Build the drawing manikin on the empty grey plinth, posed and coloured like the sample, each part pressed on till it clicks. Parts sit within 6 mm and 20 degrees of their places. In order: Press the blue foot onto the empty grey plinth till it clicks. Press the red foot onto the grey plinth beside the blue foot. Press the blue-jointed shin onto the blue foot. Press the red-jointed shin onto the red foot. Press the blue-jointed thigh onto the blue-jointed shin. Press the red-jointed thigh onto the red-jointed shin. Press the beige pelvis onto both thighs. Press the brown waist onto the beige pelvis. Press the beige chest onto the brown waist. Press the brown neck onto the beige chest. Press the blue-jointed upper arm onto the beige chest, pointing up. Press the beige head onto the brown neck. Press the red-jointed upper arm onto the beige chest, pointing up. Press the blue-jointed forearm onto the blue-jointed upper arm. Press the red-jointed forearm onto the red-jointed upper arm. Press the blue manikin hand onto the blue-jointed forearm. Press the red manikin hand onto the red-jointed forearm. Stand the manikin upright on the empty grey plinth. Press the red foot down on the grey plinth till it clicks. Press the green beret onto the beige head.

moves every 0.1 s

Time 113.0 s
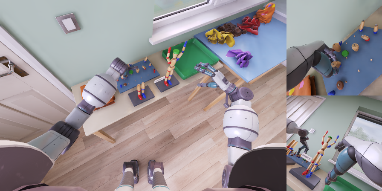C562 R595650362435550557462414533119t521486652i530630654m506630654e602647223 L466684392500600500528500404023t521465653i534421654m509422654e412639269

L500499501t501487497i499507498m500506498
L500495500i499508498
L501489500m500507498
L503482496t501486497
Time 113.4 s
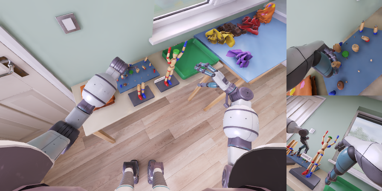C562 R595650362435550557462414533119t521486652i530630654m506630654e602647223 L466682392500600500528500404023t521465653i534422655m509422654e412639269

L507478491e497498501
L514473481t501485496m499507497e497499498
L521469474500501500500t501484496i499508497
L525467467t502483495i499509497m499508497
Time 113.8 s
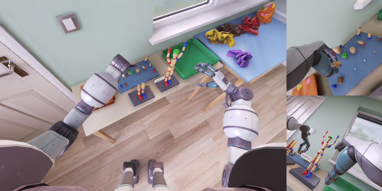C562 R595650362435550557462414533119t521486652i530630654m506630654e602647223 L471671385500600500528500404022t521465653i534422655m509422654e411639268

L527466465499501500500
L527465465499501500500
L527465465t502483495
L527465465499501501500e511503503
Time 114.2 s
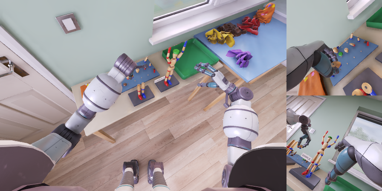C562 R595650362435550557462414533119t521486652i530630654m506630654e602647223 L482657371500600501527501404022t521464653i534422654m509422654e414641266

L527465465e513502506
L526468468499501500500
L523473471
L517482478
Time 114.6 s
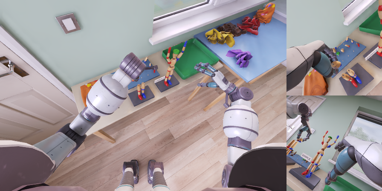C562 R595650362435550557462414533119t521486652i530630654m506630654e602647223 L492644358500600501526501403022t521464653i534422654m509422654e419643267

L511490486
L506496493
hold
L500500500499501500500
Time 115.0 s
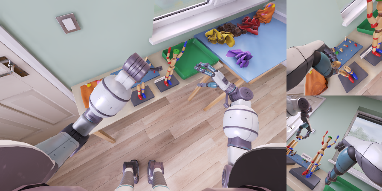C562 R595650362435550557462414533119t521486652i530630654m506630654e602647223 L495641354500600500526500403022t521464653i534422654m509422654e422643267

hold
hold
hold
L501500500500499500500
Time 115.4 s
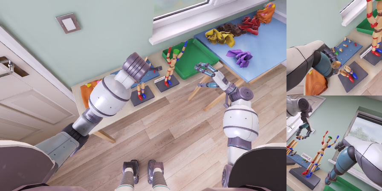C562 R595650362435550557462414533119t521486652i530630654m506630654e602647223 L495642354500600500525500403022t521464653i534422654m509422654e422643268

L502500499
L504500498500498501500
L505501497500497501500
L505501498501497501500
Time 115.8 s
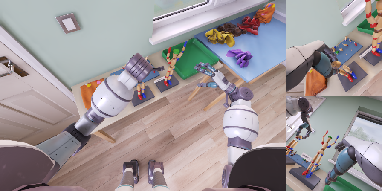C562 R595650362435550557462414533119t521486652i530630654m506630654e602647223 L496642353500600500528500404022t521464653i534422654m509422654e424644268

L505501498501497501500
L505501497500496501500i498510497
L505501497500495500500
L505502497501495500500
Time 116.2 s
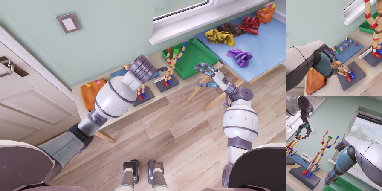C562 R595650362435550557462414533119t521486652i530630654m506630654e602647223 L498642352499600501534501406022t521464653i534422654m509422654e427644268

L505502497501495501500
L505503497500495501500
L504503499500496501500
L502504499
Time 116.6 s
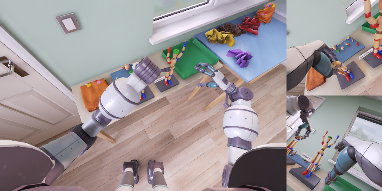C562 R595650362435550557462414533119t521486652i530630654m506630654e602647223 L500643351498600501539502408022t521464653i534422654m509422654e430645267

L501503499
L500503499
L500503500
L500503500
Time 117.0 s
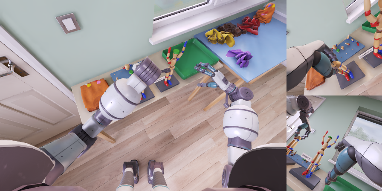C562 R595650362435550557462414533119t521486652i530630654m506630654e602647223 L500645351498600501540502408022t521464653i534422654m509422654e430646267

L500503500e497499501
L500503500
L500505500
L500506500500499500500
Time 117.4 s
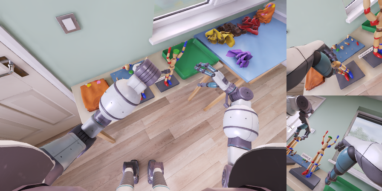C562 R595650362435550557462414533119t521486652i530630654m506630654e602647223 L500646351498600501539502408022t521464653i534422654m509422654e430645266

L500505500
L500504500
hold
L500500500
hold
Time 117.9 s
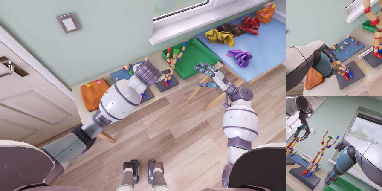C562 R595650362435550557462414533119t521486652i530630654m506630654e602647223 L500647351497600501540502408022t521464653i534422654m509422654e430646266

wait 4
Lt503479494i498513496m500509497
Lt504473491i497515495m500512495
Lt504472491i497516495
Lt504471491m499513495
L499501500i498517494
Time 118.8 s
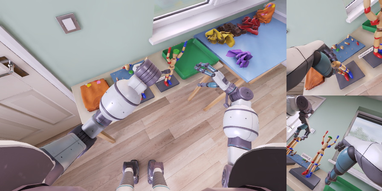C562 R595650362435550557462414533119t521486652i530630654m506630654e602647223 L500646351498600501540502408021t521464653i533422654m509422654e430646266

L499503500t504471490
L500505500
L500507500
L500508500
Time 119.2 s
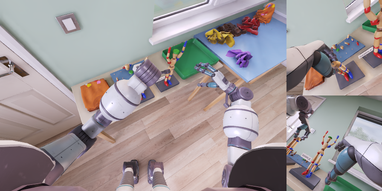C562 R595650362435550557462414533119t521486652i530630654m506630654e602647223 L500647351498600502540502408021t521464653i534423654m508422654e430646266

L499510500
L499511500
L499513500t504471490i497515495m500513494
L500514500
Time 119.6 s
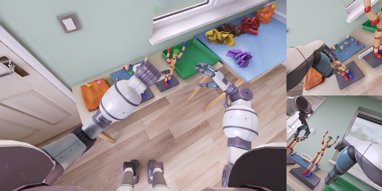C562 R595650363435550557462414533119t521486652i530630654m506630654e602647224 L500647352498600502540503409021t521464653i534423654m509423653e430646266

R500501501 L500501501500500500500
hold
hold
hold
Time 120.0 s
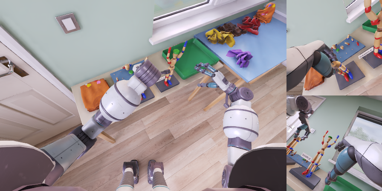C562 R595650362435550557462414533119t521486652i530630654m506630654e602647223 L500647351498600502540503409021t521464653i534422654m509422653e430646265

L500501500
hold
Lt503473491i498513496m499512496
Lt501488497i499506498m500506498
Lt500501500i499500500m500500499
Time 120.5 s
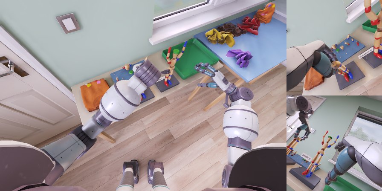C562 R595650362435550557462414533119t521486652i530630654m506630654e602647223 L500647351498600502540503409022t521464653i534422654m509422654e430646265

Li500499500m500499500
Lm500499500
Lt500500499i500499500m500499500
Lt500501500i500498500m500498500
Lt500505500i500493500m500494500
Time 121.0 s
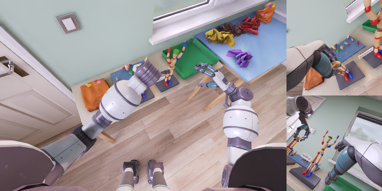C562 R595650362435550557462414533119t521486652i530630654m506630654e602647223 L500647351498600502540503409027t521467653i534420655m509420654e430646265

Li500494500m500493501
Lt501503500m500496501
Lt501500500
L500498500
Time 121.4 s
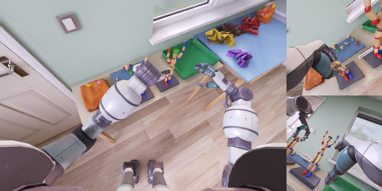C562 R595650362435550557462414533119t521486652i530630654m506630654e602647223 L500647351498600502540503409037t521471653i534414655m509414655e430646265

L500494500
L500488500
L501484499
L501484499
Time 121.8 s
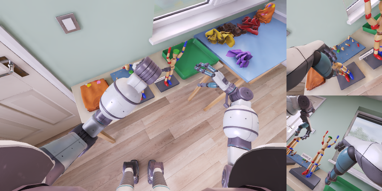C562 R595650362435550557462414533119t521486652i530630654m506630654e602647223 L501642351498600502540503409036t521470653i534414655m509414655e431645267

L501488500
L500493500
hold
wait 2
Li500499500
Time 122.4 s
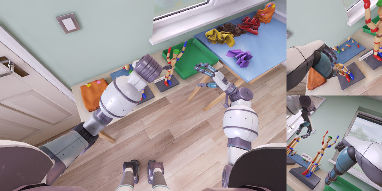C562 R595650362435550557462414533119t521486652i530630654m506630654e602647223 L501639351498600502540503409036t521470653i534414655m509414655e432645269

Lt500506502i499491502m499507496
Lt500520503i496476503m498522480
Lt500532501i493466500m499528460
Lt500534497i490469496m501521451
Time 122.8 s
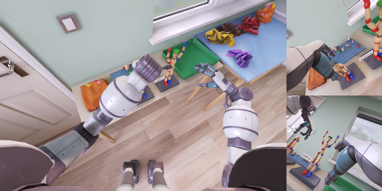C562 R595650362435550557462414533119t521486652i530630654m506630654e602647223 L501639351498600502540503409064t521497656i528382657m507442621e432645269

Lt500524496
Li495493497m501502481
Lm500500492
hold
